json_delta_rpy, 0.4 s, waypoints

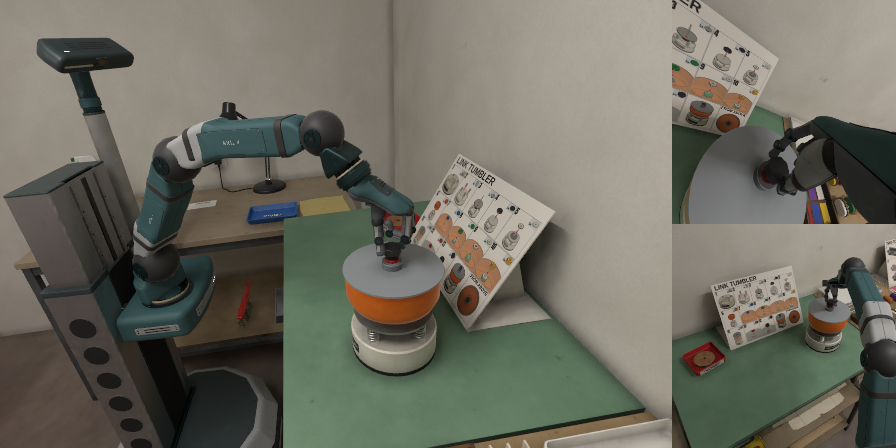R 638 -297 237, 0 0 -100, 88 -48 0, 6, tips -2 31 125, 32 60 125, 6 44 69. Camera 519 -873 575, 3 90 -44, 99 -7 -8

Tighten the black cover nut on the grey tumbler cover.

{"arm": {"position": {"x": 0.3, "y": 0.1, "z": 0.0}, "rotation": {"roll": 0.1, "pitch": -0.1, "yaw": 0.1}, "grip": 0.00, "thumb": {"thumb_x": 15.1, "thumb_y": 7.8, "thumb_z": -1.8}, "index": {"index_x": -10.5, "index_y": -7.9, "index_z": -3.7}, "middle": {"middle_x": 0.0, "middle_y": 0.0, "middle_z": 0.2}}}
